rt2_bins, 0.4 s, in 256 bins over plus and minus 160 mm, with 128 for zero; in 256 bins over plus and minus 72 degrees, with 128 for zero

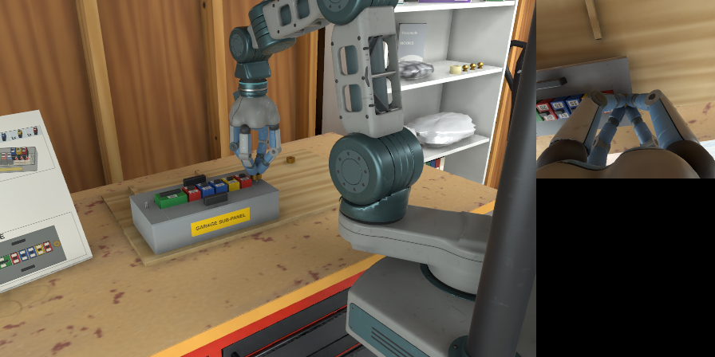R 532 93 112, 0 0 -100, -85 -52 0, 5, tips 0 -12 158, 13 0 158, 0 12 157, -13 0 157. Base. Camera -246 622 476, 75 -54 -39, -59 -81 -1

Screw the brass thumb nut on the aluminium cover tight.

0 128 128 130 128 128 179 249 128 128 128 128 128 128 128 127 128 128 128 129 128 128 128
